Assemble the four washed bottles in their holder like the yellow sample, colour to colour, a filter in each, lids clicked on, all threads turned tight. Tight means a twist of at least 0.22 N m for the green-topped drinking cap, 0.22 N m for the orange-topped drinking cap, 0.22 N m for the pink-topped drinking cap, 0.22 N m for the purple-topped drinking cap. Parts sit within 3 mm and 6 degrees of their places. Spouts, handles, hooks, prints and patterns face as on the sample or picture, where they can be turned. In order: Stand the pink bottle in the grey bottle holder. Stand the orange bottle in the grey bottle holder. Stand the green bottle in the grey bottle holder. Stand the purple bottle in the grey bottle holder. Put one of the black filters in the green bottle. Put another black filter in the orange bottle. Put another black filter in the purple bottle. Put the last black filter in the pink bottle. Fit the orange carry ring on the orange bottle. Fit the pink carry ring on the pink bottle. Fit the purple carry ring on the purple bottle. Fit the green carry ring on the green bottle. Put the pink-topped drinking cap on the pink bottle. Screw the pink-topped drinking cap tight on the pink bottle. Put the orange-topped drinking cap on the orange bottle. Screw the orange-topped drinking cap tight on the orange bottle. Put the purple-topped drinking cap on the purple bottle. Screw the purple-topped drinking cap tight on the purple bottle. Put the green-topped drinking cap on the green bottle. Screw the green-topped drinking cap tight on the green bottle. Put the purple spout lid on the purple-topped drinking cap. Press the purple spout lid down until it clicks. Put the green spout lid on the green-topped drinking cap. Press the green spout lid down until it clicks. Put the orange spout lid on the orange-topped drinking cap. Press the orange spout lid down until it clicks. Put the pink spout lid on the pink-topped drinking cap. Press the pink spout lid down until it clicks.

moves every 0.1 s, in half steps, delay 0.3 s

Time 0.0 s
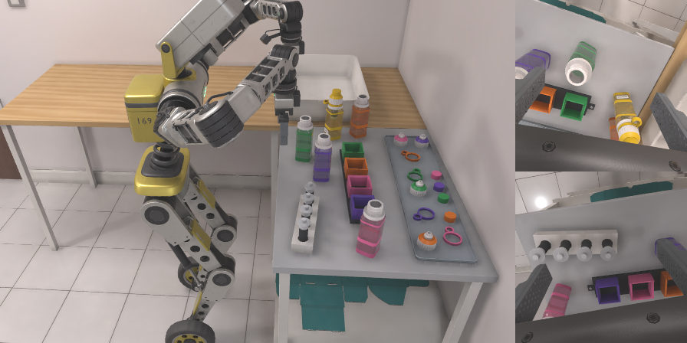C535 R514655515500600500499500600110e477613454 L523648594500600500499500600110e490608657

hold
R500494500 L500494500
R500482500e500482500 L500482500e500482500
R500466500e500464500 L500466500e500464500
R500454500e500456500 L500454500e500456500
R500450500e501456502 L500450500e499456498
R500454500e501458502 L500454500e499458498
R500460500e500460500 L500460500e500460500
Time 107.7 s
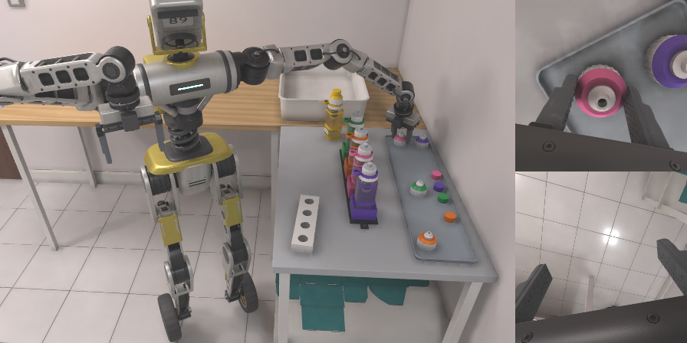C535 R427636459500600500591500541110e357595469 L633716610515598515571500430049e560628604

L455432437e470476540
L452438436e480480527
L451442433e484482518
L451444428e490488511
L449448429e493494508
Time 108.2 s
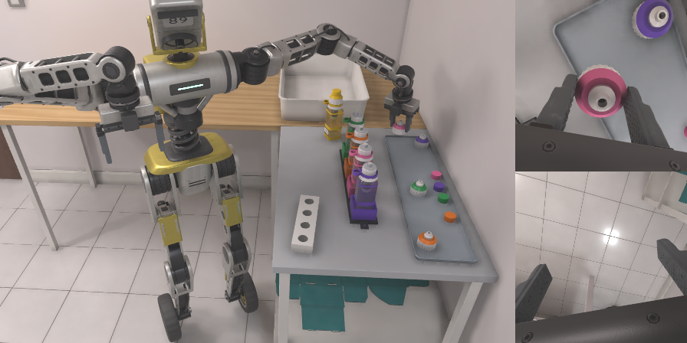C535 R427636459500600500591500541110e357595469 L623697596515598515572499430049e552620617

L448450427
L447452425
L446454424
L446456424
L446460424
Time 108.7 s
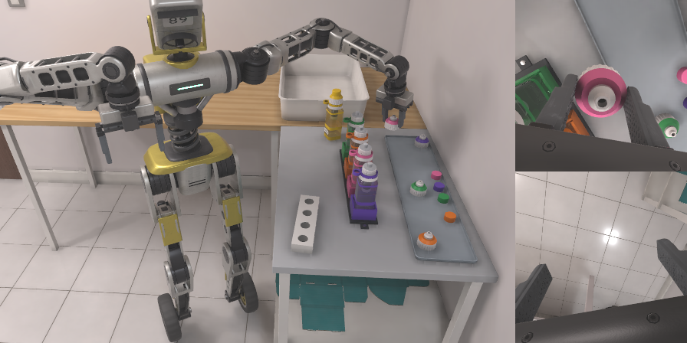C535 R427636459500600500591500541110e357595469 L609682576515598515572499431049e550618618

L445466422
L442470419
L442476419
L445484420
L446492424
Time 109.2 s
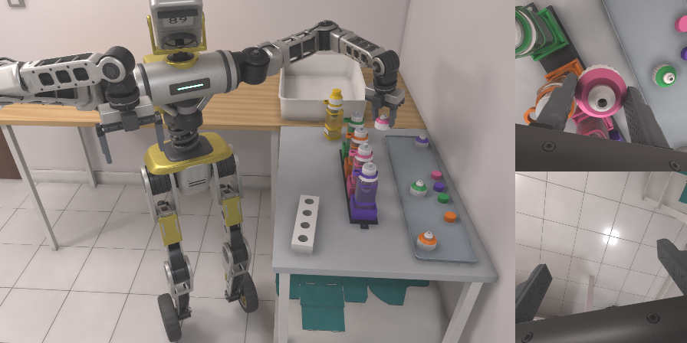C535 R427636459500600500591500541110e357595469 L595671555515598515572500431049e556620611

L455502437
L467506454
L484506475
hold
hold
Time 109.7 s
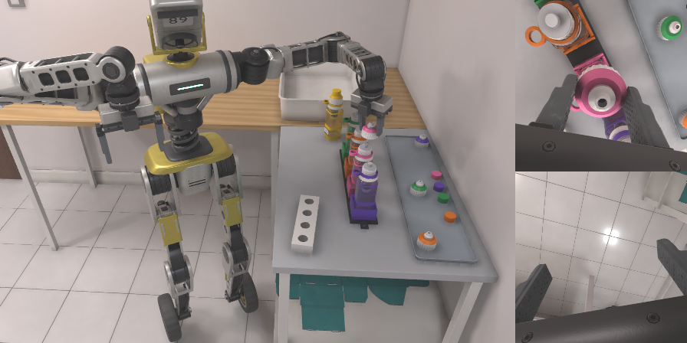C535 R427636459500600500591500541110e357595469 L581668536514598515572500431049e563626597

L501500502
L501504502
L498522501
L498540501
L500544500
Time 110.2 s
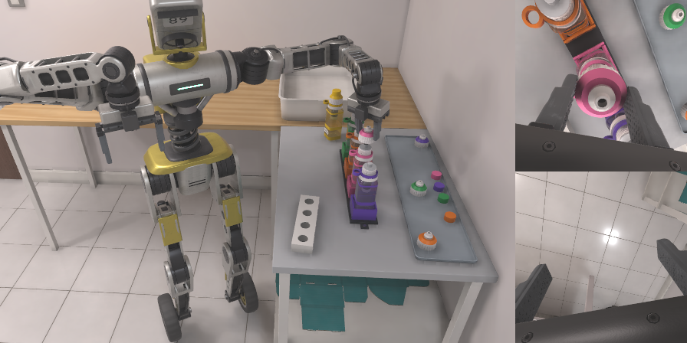C535 R427636459500600500591500541110e357595469 L579669534514598514572500431049e563627597

L500538500
L500522500
hold
hold
hold
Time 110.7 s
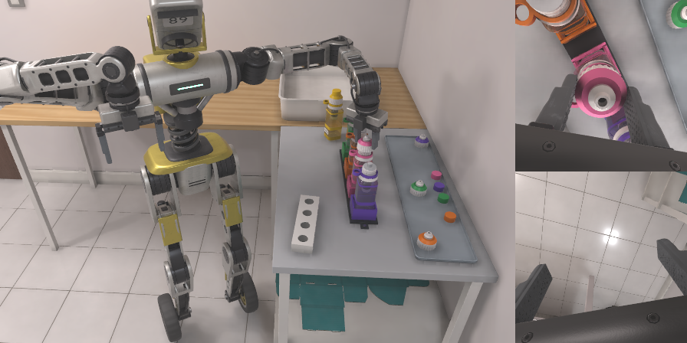C535 R427636459500600500591500541110e357595469 L579678534514598515572500431049e563627598

hold
L500502500500500500513
hold
hold
hold
L497500499491500509500
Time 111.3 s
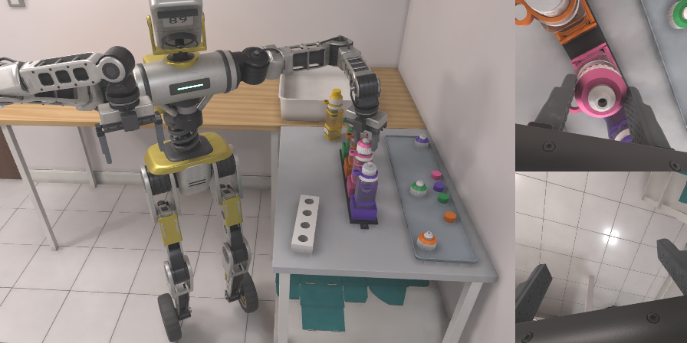C535 R427636459500600500591500541110e357595469 L579679534514598515572500431062e563627597

L496502497476500525500
L499502498473486526500
L499500498484460512500
L499500498495442503500
L499500498500438500500
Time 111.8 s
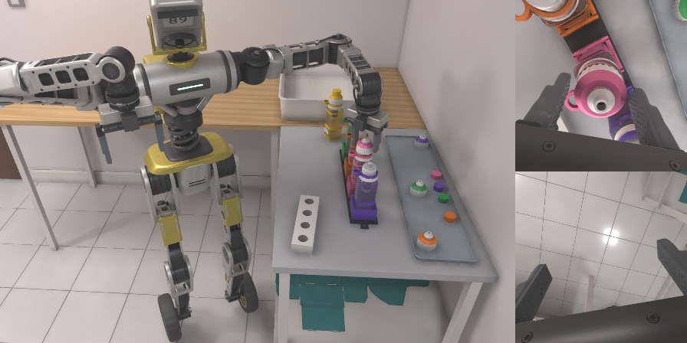C535 R427636459500600500591500541110e357595469 L579679534503600504573500432062e561624603

L500500500500452500479
L501500502500476500500
hold
L500500500
L500500500500516500500
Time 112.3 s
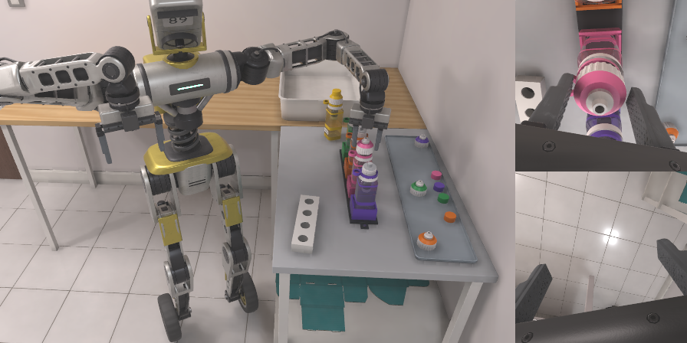C535 R427636459500600500591500541110e357595469 L579679533500600500596500471050e561623603

L500500500500544500500
L500500500500572500500
L500500500500592500500e503506501
L500500500500602500500
L500500500500606500500
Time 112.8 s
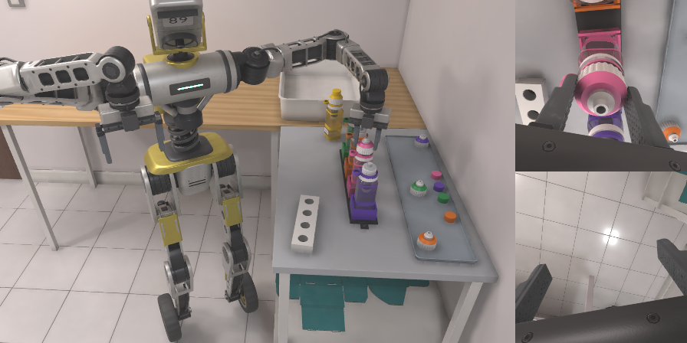C535 R427636459500600500591500541110e357595469 L579679533500600500587500451049e561623603

L500500500500606500500
L500500500500606500500
L500500500500608500500
L500500500502608499500
L500500500502606499500
